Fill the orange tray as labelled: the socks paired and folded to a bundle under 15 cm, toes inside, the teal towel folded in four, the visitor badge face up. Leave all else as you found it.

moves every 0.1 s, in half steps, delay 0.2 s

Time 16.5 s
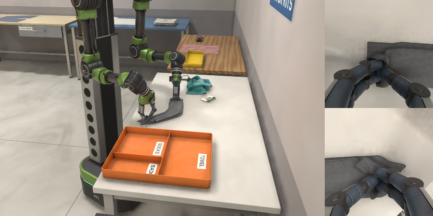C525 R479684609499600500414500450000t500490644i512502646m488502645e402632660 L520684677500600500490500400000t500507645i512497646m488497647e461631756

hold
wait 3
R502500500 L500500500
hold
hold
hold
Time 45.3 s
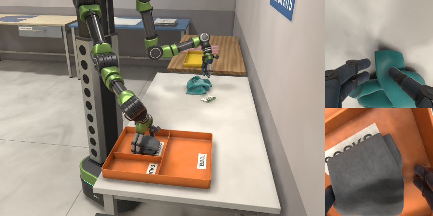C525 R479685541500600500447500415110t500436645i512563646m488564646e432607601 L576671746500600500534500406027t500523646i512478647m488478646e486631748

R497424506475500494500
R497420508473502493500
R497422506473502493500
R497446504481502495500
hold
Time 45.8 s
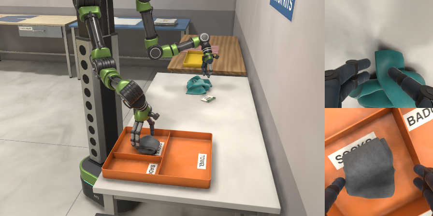C525 R479672541504599484447489416110t500436645i512563646m488564646e428616611 L576671746500600500534500406027t500523646i512478647m488478646e486631748

hold
hold
hold
R498498502
hold
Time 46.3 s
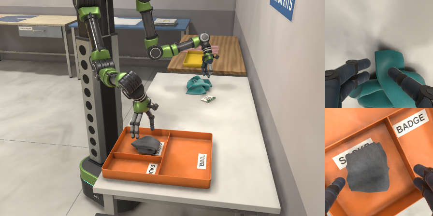C525 R479665541506597476446483418110t500436645i512563646m488564646e426619616 L576671746500600500534500406027t500523646i512478647m488478646e486631748

R508496528t500509500i500491500m500491500
R526494573500498500500t500513500i500488500m500488500
R546492617500494500500t500513500i500488500m500488500
R554490643500492500500t500513500i500488500m500488500
R555490647500492500500t500513500i500488500m500488500
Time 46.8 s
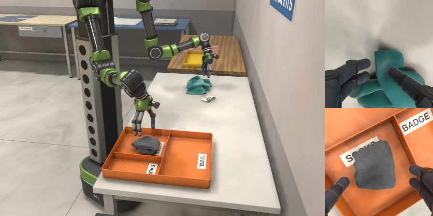C525 R482664548506597476446483417092t500446645i512554646m488555646e426620618 L576671746500600500534500406027t500523646i512478647m488478646e486631748

R553490647502494500500t500512500i500488500m500488500
R556494643504492501500t500512500i500488500m500488500
R556496643506492501500t500512500i500488500m500488500
R556500643506490501500t500512500i500488500m500488500
R556504643508490501500t500512500i500488500m500488500
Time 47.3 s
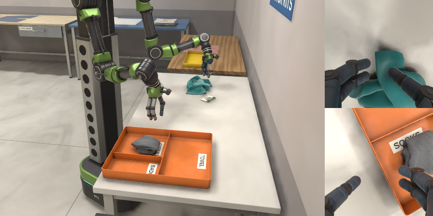C525 R494663579507597477451483414057t500464645i512537646m488538647e424627636 L576671746500600500534500406027t500523646i512478647m488478646e486631748

R558506641510488504500t500505500i500489500m500488500 L498498500
R558508641512488504500t500505500i500495500m500495500
R558508641512488504500t500503500i500495500m500495500
R558508641510488502500t500506499i500497499m500497499
R558508641510488502500t500502500i500498500m500498500
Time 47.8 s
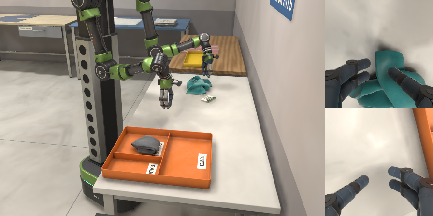C525 R507664610505598483459487410030t500476645i512523647m488523647e425629645 L576671746500600500534500406027t500523646i512478647m488478646e486631748

R558506641510490502500t500507498i500495499m500495499
R558506641512490504500t500499500i500500501m500499500
R558506641512490504500t500498501
R558508641510488504500
R558508641510488502500
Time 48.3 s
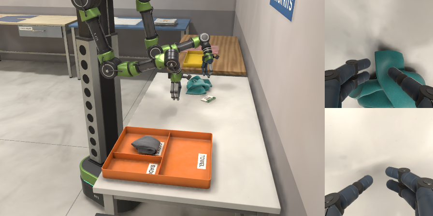C525 R521666641503599490467492406021t500481644i512519646m488519646e430628651 L576671746500600500534500406027t500523646i512478647m488478646e486631748

R558508641510488502500
R556506641510490504500
R553508636510492504500
R548512629508492503500
R539516618506494501500
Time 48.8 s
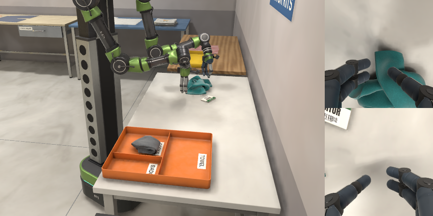C525 R534668672501600496475497403025t500478646i512520647m488520646e442624657 L576671746500600500534500406027t500523646i512478647m488478646e486631748

R531520606
R525524597
R521526593502500498500
R516522576
R507512546
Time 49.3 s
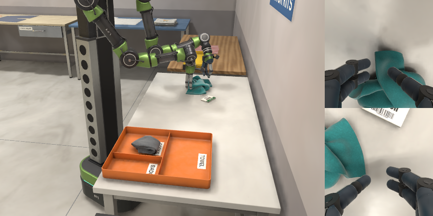C525 R542672697499600499478499402025t500478646i512520647m488520646e453618665 L576671746500600500534500406027t500523646i512478647m488478646e486631748

hold
hold
hold
hold
hold
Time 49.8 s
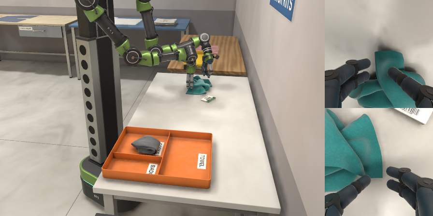C525 R544675705500600500478500402025t500478646i512520647m488520646e456615669 L576671746500600500534500406027t500523646i512478647m488478646e486631748

R497514495 L502516498500490500500
R495530491500502500500 L507536497502484500500
R495540491 L507550497502482500500
R494538497 L505552497502488500500
R497532504500502498500 L502546498500492498500
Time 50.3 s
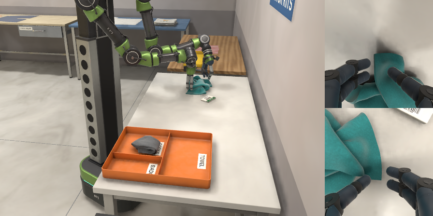C525 R544678704500600500477500403025t500478646i512520647m488520646e456616669 L577675745500600500539500408027t500523646i512478647m488478646e486631748

R497526508 L500540500
R499520508 L498528500
R499516506 L498520500
R499512504 L498514500
R498512502 L498512500
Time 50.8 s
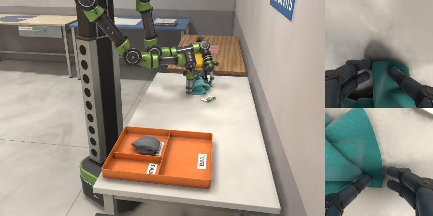C525 R544684705500600500476500403025t500478646i512520647m488520646e456615669 L578684745500600500544500410027t500523646i512478647m488478646e485631748

hold
hold
Rt500497501
Rt500502501i500495500m500497501 Lt500497500i500504500m500504500
Rt500503501i500494500m500496501 Lt500496500i500505500m500505500
R496508499i500494499m500496500 Li500505500
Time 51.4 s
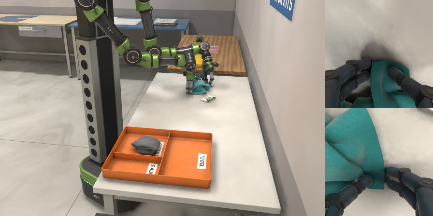C525 R544685705501600501476501403023t500481645i512520647m488520646e457615670 L578685745501600500543500410026t500522645i512478647m488478646e485631748

Rt500504501i500494500m500494500 Lt500497501i500505500m500505500
Rt500505500i500494500m500494500 Lt500497501i500505500m500505500
Rt500499500i500495500 Lt500497501i500505500m500505500
Ri500494500m500494500 L496506501t500496500i500505500m500505500
Rt500498500i500494499m500493499 Lt500495500i500505500m500505500
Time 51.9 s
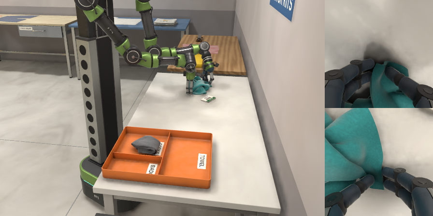C525 R544685706501600501476501403012t500484646i512513647m488514647e457615670 L578685745501600500543499410016t500518645i512485647m488485647e485631748

Ri500494499m500493499 Li500505500m500505500
Ri500494500m500493499 Lt500496501i500505500m500505500
Rt500499501i500495500m500493499 Lt500496501i500506500m500505500
Ri500495500m500493499 Lt500501501i500506500m500505500
Ri500499500m500495499 Lt500502500i500507500m500506500
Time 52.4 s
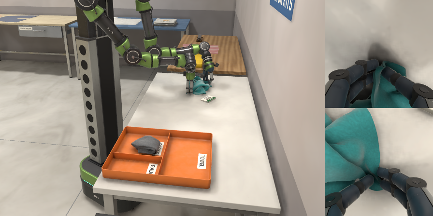C525 R544685706501600501476501403006t500483645i512505647m488508647e457615670 L578685745501600500543499410003t500512645i512492647m488492647e485631748

Rt500507498i500494497m500492496 Li500507499m500507499
Rt500516494i500488494m500486493 Lt500491497i500507496m500506497
R496508499t500521490i500484491m500482490 Lt500483493i500512493m500511494
Rt500519491 Lt500477489i500516490m500515491
hold
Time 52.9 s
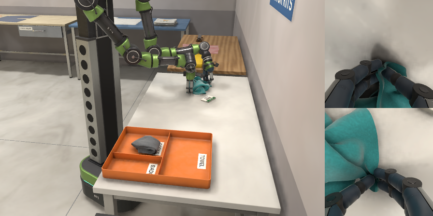C525 R544685706501600501476501403000t500486644i512501646m488504646e457615670 L578685745501600500544500410000t500512645i512496648m488497647e485631748

Rm500485492
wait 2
R496468497500502502500 L496466499500504498500
R498430498500504502500 L498426498499508496500
R500396498498506500500 L499394496497512493500
R500384498498508500500 L499384496497512493500
R498384498498508500500t500516493 L497382495497512493500
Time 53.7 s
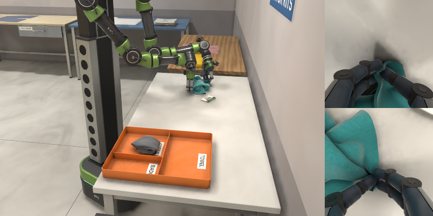C525 R544681705500600501475501403000t500488643i512500645m488502646e456615670 L578681745502600500542499409000t500509644i512497647m488497646e484631748

R500384498500508500500 L499382496495512493500
R503382496500508500500 L499384494491514492500
R503380494502508500500 L501382492485514491500
R500378490502510500500 L502378490479514491500
R498374488504510501500 L500374488475514492500
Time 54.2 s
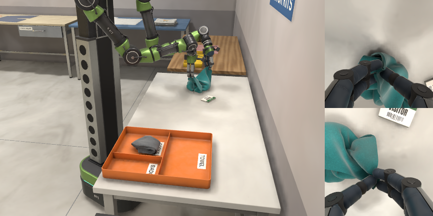C525 R545656705501600500470500405000t500488643i512499645m488502646e456615670 L578656744507600496533494406000t500509644i512497647m488497646e488630749

R497370483506512499500 L498370486469514493500
R495364479509512497500 L499366482464516494500
R494360475509514497500 L502362478462516496500
R492358472511514498500 L502358474462516496500
R491358470511514496500 L501358472462516498500
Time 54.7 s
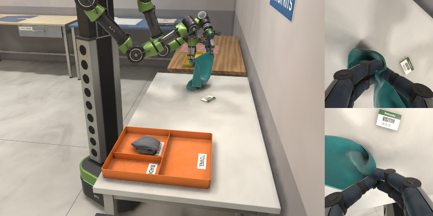C525 R545629702502600504462504407000t500488643i512499645m488502646e461612669 L579628741512596476522473406000t500509644i512497646m488497646e499628753

R489362466511516496500 L499362467464516500500
R482374459511516496500 L493374456469516501500
R476388449509518495500 L489388443480514501500
R468408436509520493500 L480408426490514500500
R460426424509522493500 L474424411498514500500
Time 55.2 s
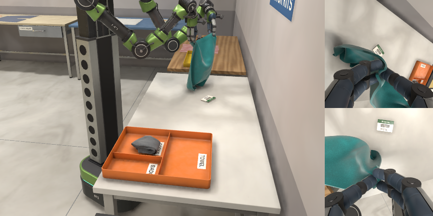C525 R544599696506599511452513413000t500488643i512499645m488502646e469605666 L580598734509586450511449415000t500509644i512497646m488497646e514620759

R450446411509524493500 L465446393506514499500
R442464399509524495500 L459462380513512496500
R437480390507526495500 L453478369517512495500
R434490386507528495500 L449486364517512495500
R432494383507528495500 L448492362515512494500
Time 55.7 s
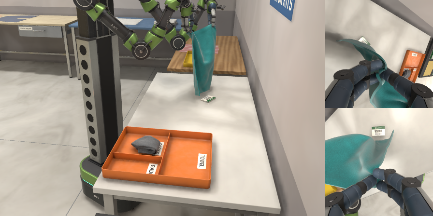C525 R536583679513598517439521423000t500488643i512499645m488502646e470605657 L574583714504586449502449414000t500509644i512497646m488497646e524616752

R430496383507528495500 L446492359513512492500
R430494383505528493500 L446492359513512492500
R430494383505528493500 L446492359515512492500
R430494383505528493500 L448492360515512492500
R432496383505528493500 L446492359515512492500
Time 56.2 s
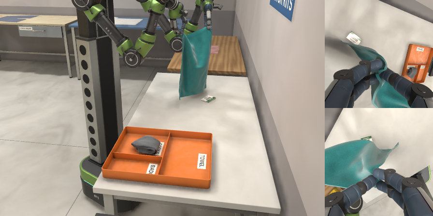C525 R521582654522596518426529439000t500488643i512499645m488502646e461611642 L563581684504591460491460409000t500509644i512497646m488497646e525614732

R432494383503528492500 L446492359514512490500
R432494383503528492500 L446492359514510490500
R430494383503528492500 L446492361512510490500
R430494383503528492500 L448492362512510490500
R432494383503528492500 L448494362512510490500
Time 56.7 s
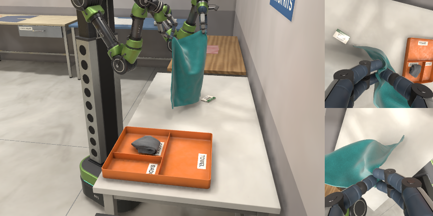C525 R507580628532593516417536457000t500488643i512499645m488502646e449615628 L552580653507595471481472406000t500509644i512497646m488497646e521609709

R437496392503526492500 L451494368512510490500
R455496426501518494500 L464496409510508491500
R476498464 L481496456
hold
hold
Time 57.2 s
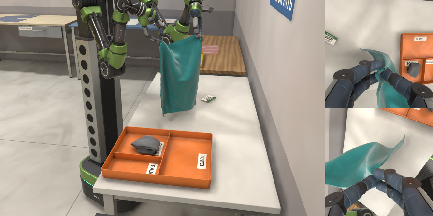C525 R493580604540591512413542475000t500488643i512499645m488501645e436616617 L542579624511597480472484405000t500509644i512497646m488497646e513601689

hold
hold
L498498500498500500500
hold
hold
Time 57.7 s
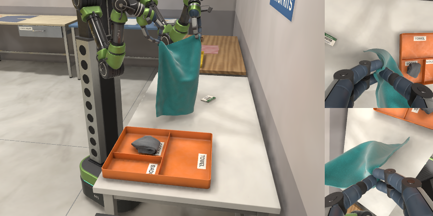C525 R493579603540591511413542475000t500488643i512499645m488501645e435616617 L541579623512597480472484405000t500509644i512497646m488497646e512600689

hold
hold
hold
hold
hold
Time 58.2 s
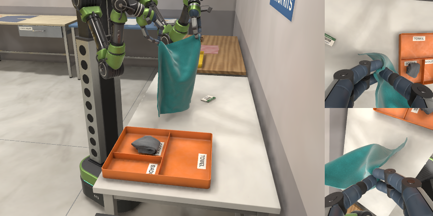C525 R493580603540591511413542475000t500488643i512499645m488501645e435616617 L541579623512597479472483406000t500509644i512496647m488497646e512601689

hold
hold
hold
hold
hold
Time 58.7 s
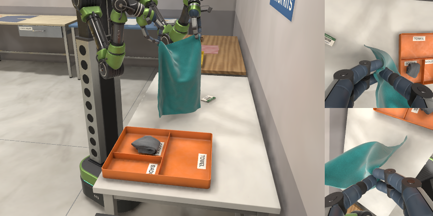C525 R493580603540591511413542475000t500488643i512499645m488501645e435616617 L541579623512597479472483406000t500509644i512496647m488497646e512601689

hold
hold
hold
hold
hold
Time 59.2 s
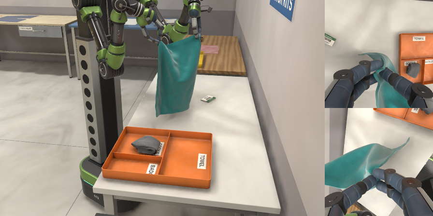C525 R493580603540591511413542475000t500488643i512499645m488501645e435616617 L541579623512597479472483406000t500509644i512496647m488497646e512601689

hold
hold
hold
hold
hold
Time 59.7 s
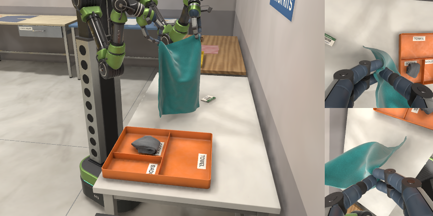C525 R493580603540591511413542475000t500488643i512499645m488501645e435616617 L541579623512597479472483406000t500509644i512496647m488497646e512601689

hold
hold
hold
hold
hold
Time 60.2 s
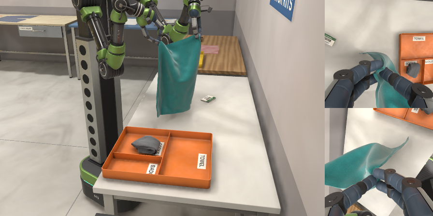C525 R493580603540591511413542475000t500488643i512499645m488501645e435616617 L541579623512597479472483406000t500509644i512496647m488497646e512601689

hold
hold
hold
hold
hold
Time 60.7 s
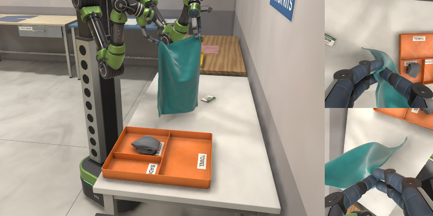C525 R493580603540591511413542475000t500488643i512499645m488501645e435616617 L541579623512597479472483406000t500509644i512496647m488497646e512601689

hold
hold
hold
hold
hold
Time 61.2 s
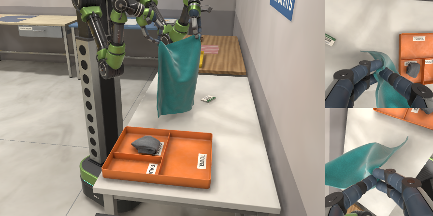C525 R493580603540591511413542475000t500488643i512499645m488501645e435616617 L541579623512597479472483406000t500509644i512496647m488497646e512601689

hold
hold
hold
hold
hold
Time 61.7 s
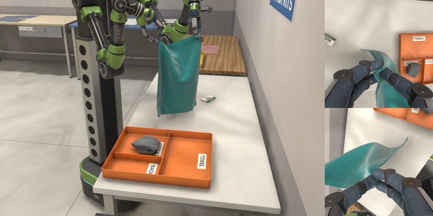C525 R493580603540591511413542475000t500488643i512499645m488501645e435616617 L541579623512597479472483406000t500509644i512496647m488497646e512601689

hold
hold
hold
hold
hold
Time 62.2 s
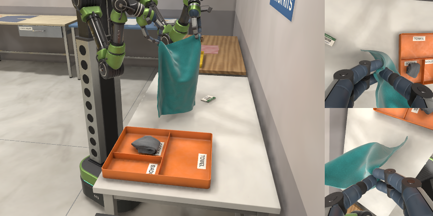C525 R493580603540591511413542475000t500488643i512499645m488501645e435616617 L541579623512597479472483406000t500509644i512496647m488497646e512601689

hold
hold
hold
hold
hold
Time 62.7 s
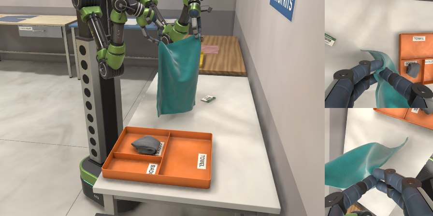C525 R493580603540591511413542475000t500488643i512499645m488501645e435616617 L541579623512597479472483406000t500509644i512496647m488497646e512601689

hold
hold
hold
hold
hold
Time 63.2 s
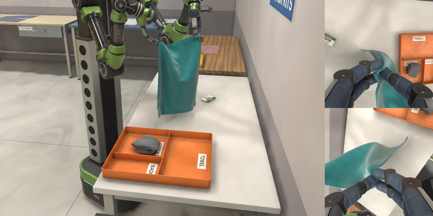C525 R493580603540591511413542475000t500488643i512499645m488501645e435616617 L541579623512597479472483406000t500509644i512496647m488497646e512601689

hold
hold
hold
hold
hold
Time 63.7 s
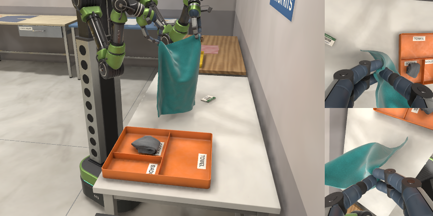C525 R493580603540591511413542475000t500488643i512499645m488501645e435616617 L541579623512597479472483406000t500509644i512496647m488497646e512601689

hold
hold
hold
hold
hold
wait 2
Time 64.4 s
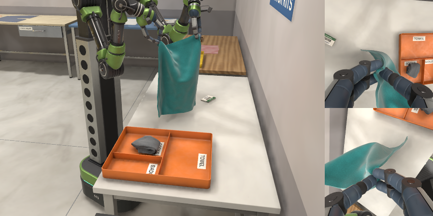C525 R493580603540591511413542475000t500488643i512499645m488501645e435616617 L541579623512597479472483406000t500509644i512496647m488497646e512601689

R482504489500502500500 L488504462508510503500
R463510476 L477510419513520508500
R449516463502502498500 L467516383519528509500
R446518459502502498500 L462516372519530509500
R446516459 L462516372519532507500
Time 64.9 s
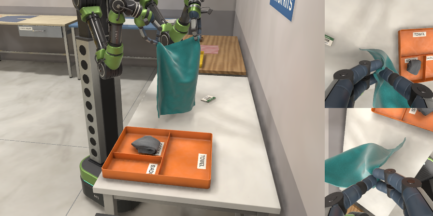C525 R489581600540591511412542476000t500488643i512499645m488501645e433617616 L539580615508598483466487407000t500509644i512496647m488497646e512598685

R449516465500502498500 L463516380519530507500
R456524485502500498500 L468524412515526507500
R464536510505498497500 L474536451512518504500
R474552544509494497500 L479552507
R482564572513490496500 L484564548502502500500
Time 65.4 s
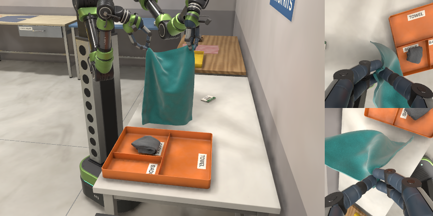C525 R478585592542590512413544478000t500488643i512499645m488501645e424620616 L531585590500600498447498415000t500509644i512496647m488497646e509580670

R488572587515488496500 L487572577500498500500
R491574594515488496500 L490574586500494500500
R495576592512488504500 L494578586500494500500
R499578593510488512500 L498580587500492500500
R507582592504488525500 L504584588500492500500
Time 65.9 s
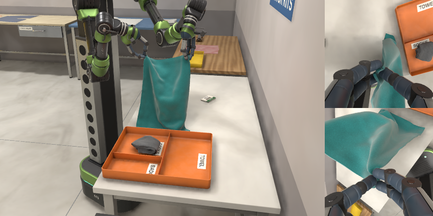C525 R475600608543587524416548476000t500488643i512499645m488501645e415628635 L528600601500600499447499415000t500509644i512496647m488497646e506592677

R513584595500488535500 L510586589500490500500
R519586596495488542500 L515588592502490500500
R521586597493488541500 L515588592502490500500
R521586597488490537500 L517588592502490500500
R519586596483490528500m500489494 L516588590500490500500
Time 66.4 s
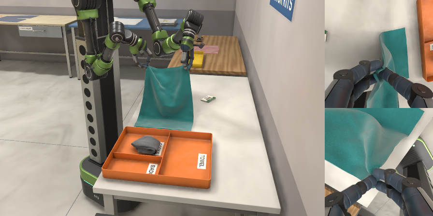C525 R477619628521594528410530469000t500488643i512499645m488500645e408632652 L530618620500600499452499412000t500509644i512496647m488497646e502611694

R519586596477492518500 L516588588500490500500
R519586596472492510500 L516588588500490500500
R519586596471494505500 L516588588502490500500
R519586594473494504500 L516586586502490500500
R520584590478494500500 L517584582500488500500
